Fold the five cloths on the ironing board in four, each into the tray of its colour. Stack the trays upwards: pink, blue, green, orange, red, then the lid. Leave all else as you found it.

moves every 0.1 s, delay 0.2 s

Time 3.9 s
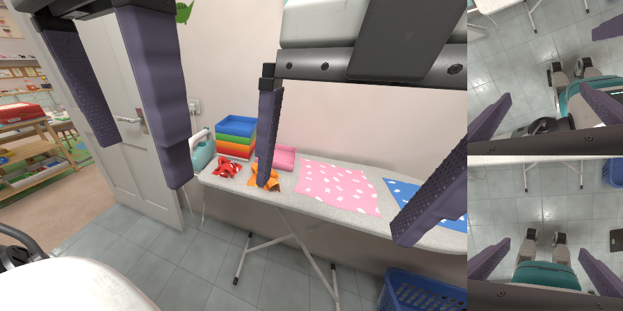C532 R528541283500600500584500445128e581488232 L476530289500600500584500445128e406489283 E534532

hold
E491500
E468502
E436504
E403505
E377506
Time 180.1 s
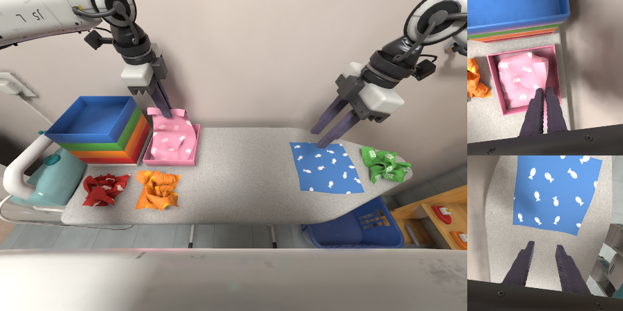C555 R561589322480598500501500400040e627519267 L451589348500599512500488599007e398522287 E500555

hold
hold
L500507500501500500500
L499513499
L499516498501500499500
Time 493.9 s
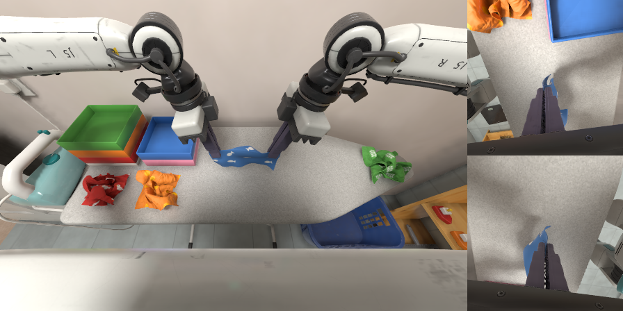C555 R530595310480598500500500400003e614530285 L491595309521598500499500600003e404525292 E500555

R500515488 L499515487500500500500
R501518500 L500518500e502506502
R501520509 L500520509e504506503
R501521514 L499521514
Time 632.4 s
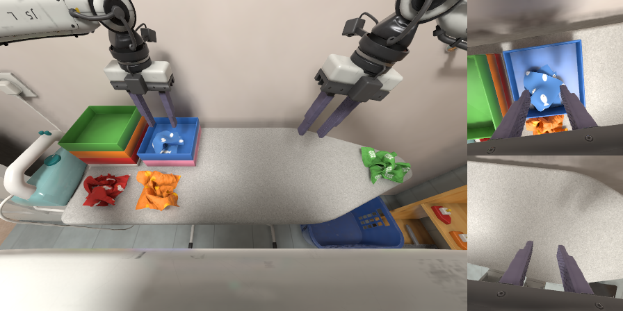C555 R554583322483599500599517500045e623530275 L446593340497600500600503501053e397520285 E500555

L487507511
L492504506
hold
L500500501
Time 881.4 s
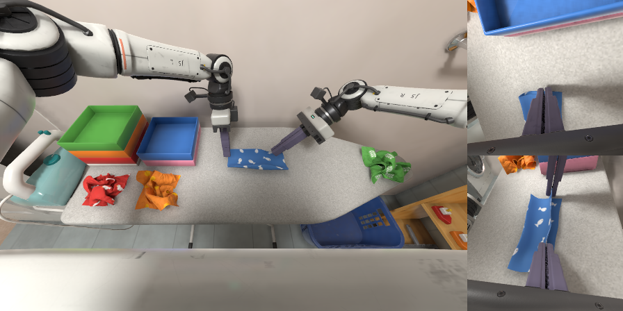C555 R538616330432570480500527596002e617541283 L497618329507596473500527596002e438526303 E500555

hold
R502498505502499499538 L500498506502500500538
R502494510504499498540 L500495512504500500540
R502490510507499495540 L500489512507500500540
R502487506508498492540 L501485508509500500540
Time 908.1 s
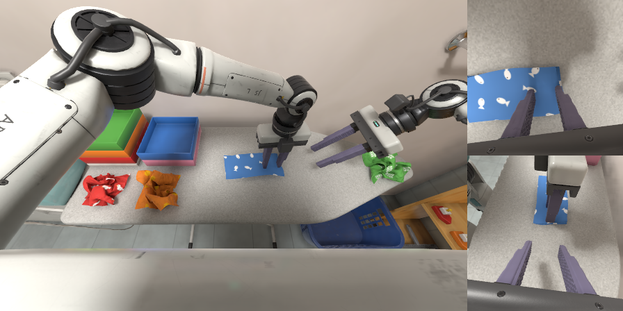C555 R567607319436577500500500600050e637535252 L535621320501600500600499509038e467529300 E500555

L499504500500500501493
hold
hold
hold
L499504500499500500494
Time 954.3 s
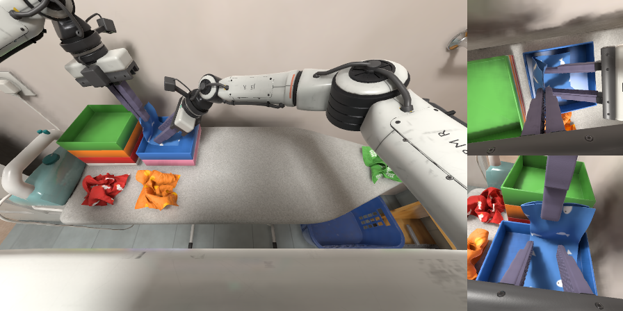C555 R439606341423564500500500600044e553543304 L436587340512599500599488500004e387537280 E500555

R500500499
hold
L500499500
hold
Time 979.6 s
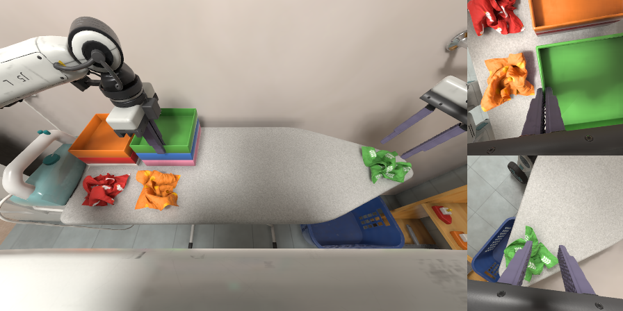C555 R616594317483599500443490582048e639532243 L450599319500600500500500600004e386541279 E500555

L500500500
hold
hold
hold
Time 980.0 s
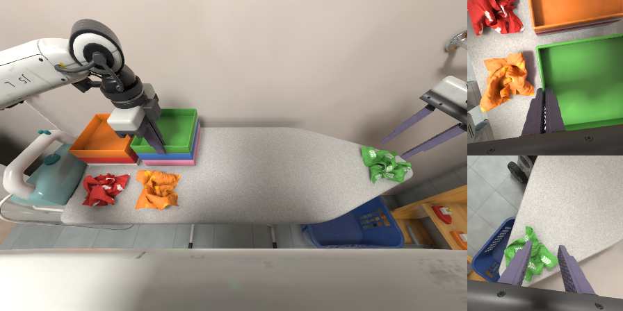C555 R616594317483599500443490582048e639532243 L450599319500600500500500600004e387541279 E500555

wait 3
L499501500
hold
L499502500
L500503500
L500504500
L500505500500501500500
L500500500500500500500
hold
hold
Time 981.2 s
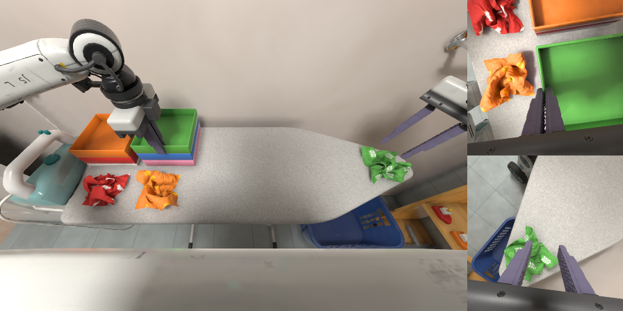C555 R615594317483599500443490582048e639532243 L450599319500600500500500600004e386541280 E500555

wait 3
L500500500500501500510
L500500500500501500521
hold
hold
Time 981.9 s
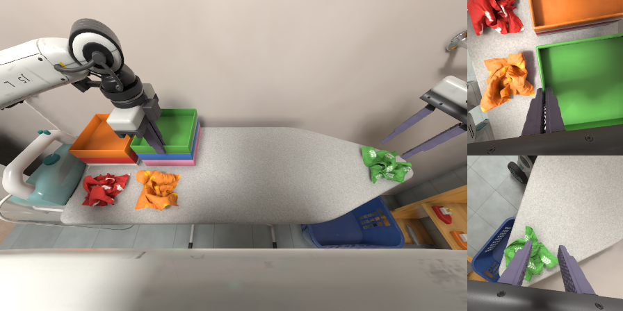C555 R616594317483599500443490582048e639532243 L450599319500600500500500600012e387541280 E500555

hold
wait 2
R500500502499496497500 L500495500
R499500504499493493500 L500490500
R498501504499491491500 L500488501
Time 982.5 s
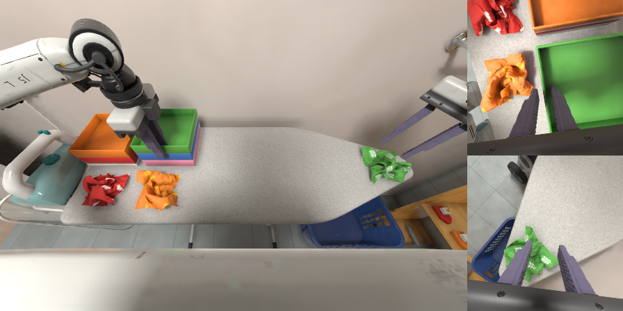C555 R616594317483599500443491581048e639532244 L450599319500600500500500600025e387541280 E500555

R499501504499490491500 L500488500
R499501505498489491500 L500487500
R498502506498489490500 L500487500
R498502506499489489500 L500487500
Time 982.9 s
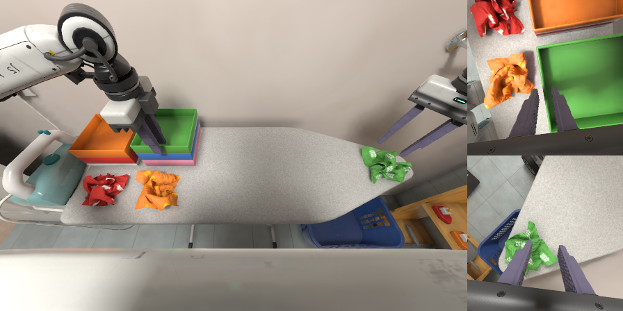C555 R615594319497600496431500572048e637528250 L450594319500600500500500600025e387539280 E500555

R499502506499489489497 L500487500499499500503
R499502506498488489497 L500487500
R499502507498488489500 L500487500500500499504
R498503507498488489500 L503486500500500495500
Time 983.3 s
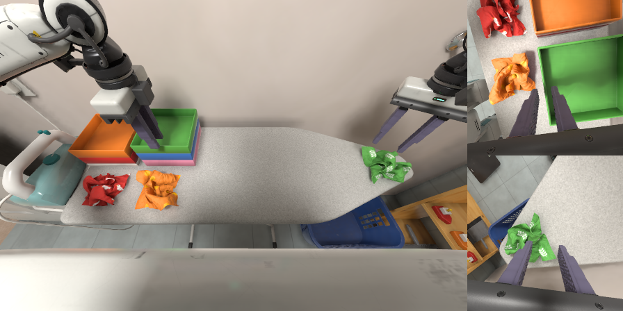C555 R614595322514599495421514559048e634525257 L450588319500600499499501600025e388537281 E500555

R498504507498487489500 L506486499500500490500
R498505508498487488500e490493516 L510486498500500487500
R497506508499487488500e489492516 L513486496500500486504
R497507508499487489500 L515486496500500487500
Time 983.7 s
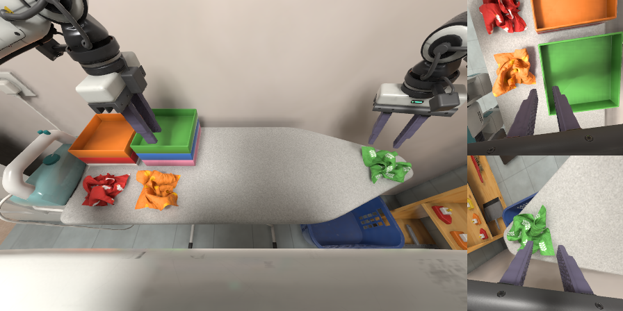C555 R614596325532595496415530543045e629523264 L452582319510599500500500600029e385536278 E500555

R498508508498487489500 L517487496500500487500
R499508507498487488500 L518489497500500486500
R500508506498488488500 L517492497500500486504
R501507505499489490500 L516495498500500485500
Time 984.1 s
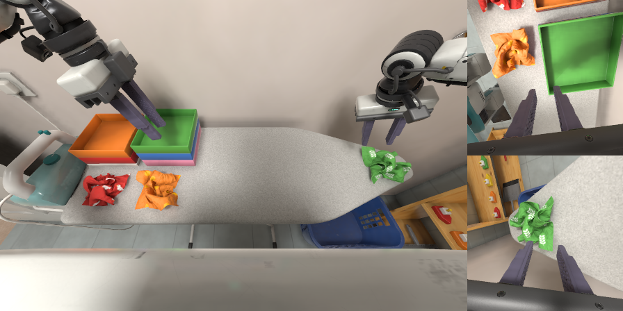C555 R613600328548588501415547524045e624521271 L459576317530595500500500600033e382538274 E500555

R502508505499491492497 L516497499500500484500
R502508505499492494497 L516498500500500484500
R502507504499493494497 L516498500500500484500
R502507503499494494497 L516498500500500484500
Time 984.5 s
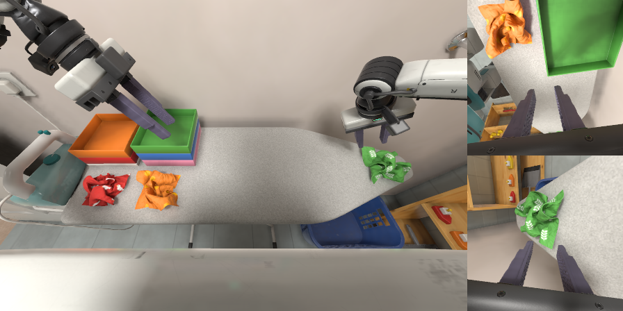C555 R613603331560580508420559511045e621522275 L466574316551586500500500600037e378542269 E500555

R503507503499494495500e497506505 L515497500500500484503
R503507503499494495500e500509503 L514497500500500485500
R504507502499495495500e501509502 L513497501500500487504
R504506502500495496500e501508501 L513498501500500487500
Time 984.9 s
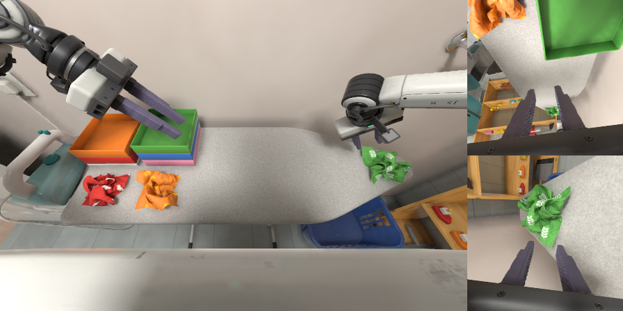C555 R615606332566574514425567501042e620524278 L473572316572570500500500600037e375547264 E500555

R503505502500496496500e501508501 L511499500500500488500
R502503501 L507499500500500493500
R501501500500499499500
hold
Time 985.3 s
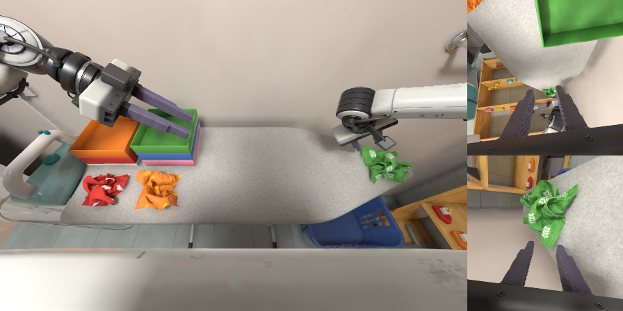C555 R616609333569570517429571497042e620527278 L478572317582558500500500600041e375550261 E500555

hold
hold
hold
R502503502500500500504
R505505503500500500509
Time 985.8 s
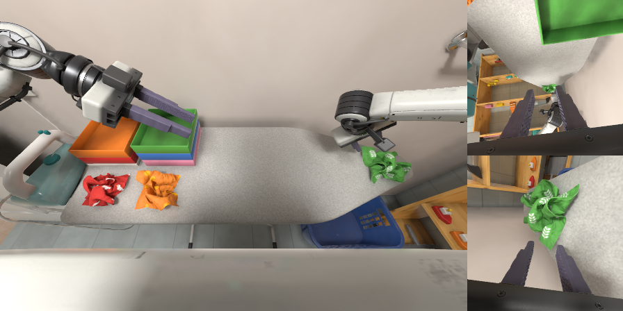C555 R616609333569570517429571496042e621527278 L478572317582558500500500600041e375550261 E500555

R506507504
R506507504500500500510e502507499
R506507504e503508498 Le499497499
R507507503
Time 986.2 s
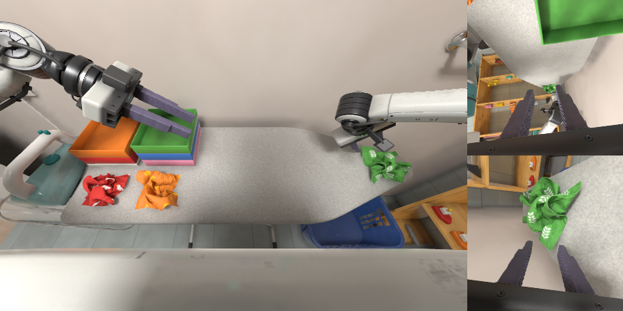C555 R618611334569570517429571496052e621529278 L478572317582558500500500600041e375550262 E500555

R507507503
R506506502e503507498
R503503501 L500500500
hold
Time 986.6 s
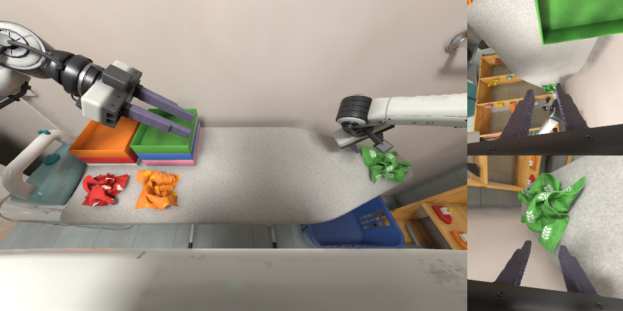C555 R621614336569570517430571496052e622532278 L478572317582558500500500600041e374549261 E500555

hold
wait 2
R501501500500500500494
R501502501500500500487
R502502501
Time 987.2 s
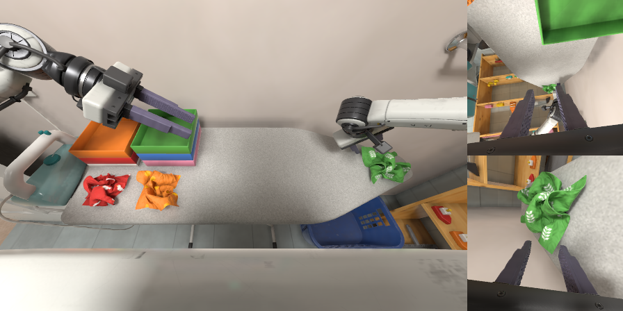C555 R622615336569570517430571496052e622533277 L478572317582558500500500600041e374549261 E500555

R502502500500500501491
R502502500
R502502500500500500490
R502502500500500499490
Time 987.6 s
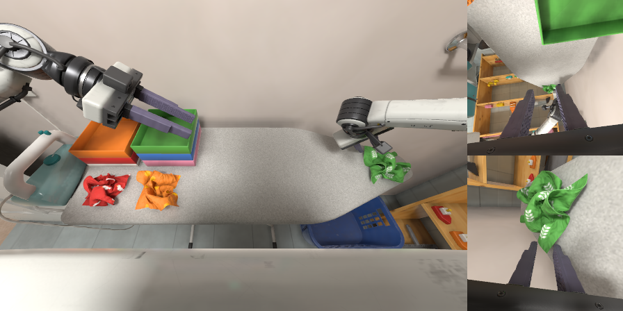C555 R622616336569571517429570496030e622533277 L478572317582558500500500600041e374549261 E500555

R501502500
hold
hold
hold
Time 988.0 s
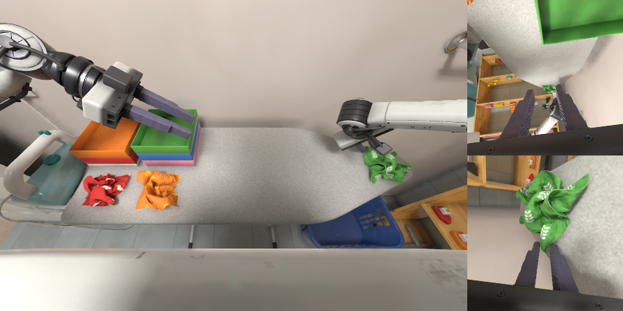C555 R623617336569570517429571496020e622533277 L478572317582558500500500600041e374549261 E500555

R501501499500500501503
R502502498
hold
hold
R501500500500500500497
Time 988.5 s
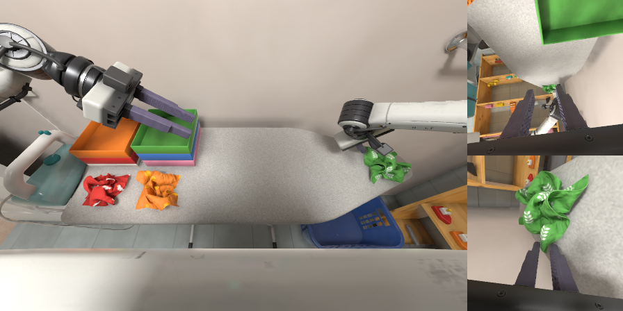C555 R623617335569571517429570496023e623534276 L478572317582558500500500600041e374549261 E500555

hold
R500500500500500500496
R500500500500500500509
hold
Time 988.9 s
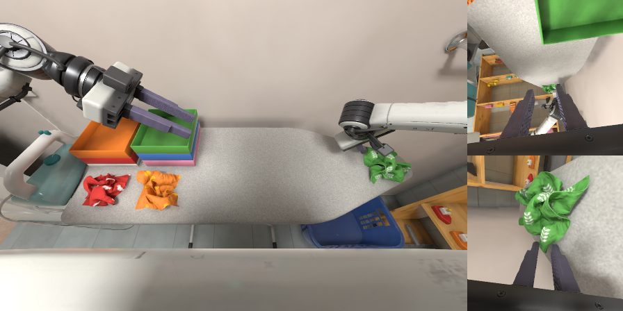C555 R624617335569571517429570496019e623534276 L478572317582558500500500600041e374549261 E500555

hold
hold
hold
hold
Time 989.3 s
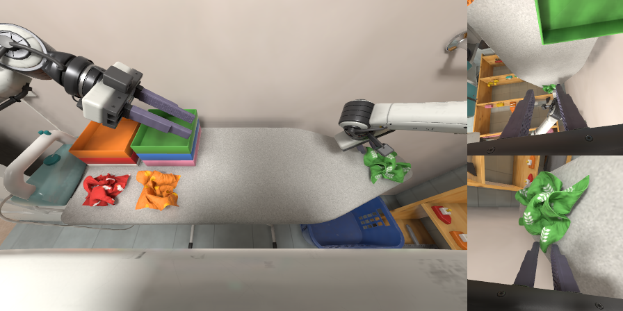C555 R624617335569571517429570496022e623534276 L478572317582558500500500600041e374549261 E500555

R500500500500500500490
R500500500500500500490
R500500500500500500490
R500500500500500500490
R500500500500500500494
R500500500500500500495
hold
